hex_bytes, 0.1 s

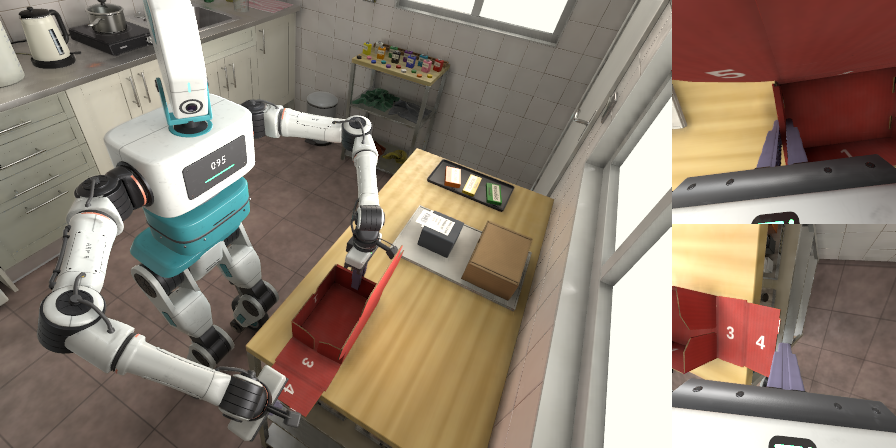R -62 911 341, 17 94 30, -47 34 -82, 0. L 138 888 690, 0 100 0, -50 0 -87, 9. Base. Camera 932, 6 69 72, 100 -8 0

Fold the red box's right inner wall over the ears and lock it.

8007BE81B83E7FE801FFF800800800800800800F33800800800
